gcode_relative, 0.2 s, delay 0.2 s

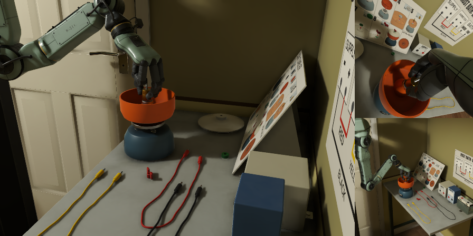R 487 87 190, -1 -1 -100, 93 -36 -1, 24, tips 19 32 149, 31 76 151, 8 75 151, -13 50 68. Base. Camera 900 -730 485, -34 86 -38, 93 36 -1

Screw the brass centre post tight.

G91 G1 X0.3 Y0.1 Z-0.2 A0.0 B-0.2 C14.6 S32.4
M100 (thumb) 0.9 2.6 0.3
M100 (middle) 0.0 -1.6 0.6
M100 (ring) 0.0 -0.6 4.0
